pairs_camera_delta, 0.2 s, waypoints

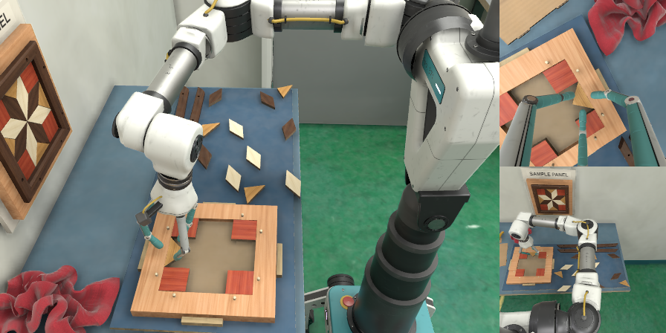R -160 165 910, -14 70 70, -45 -67 59, 38, tips 0 -25 200, 22 13 199, -22 13 199. Base. Camera 799, -2 -72 -70

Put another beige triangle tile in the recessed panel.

position x=+8 y=-23 z=+3 rotation rx=+0.2 ry=+2.9 rz=+2.1 grip=+1 thumb thumb_x=+0 thumb_y=-1 thumb_z=+0 index index_x=+1 index_y=+0 index_z=+0 middle middle_x=-1 middle_y=+1 middle_z=+0 | base forward=+0 left=+0 turn_left=+0.0
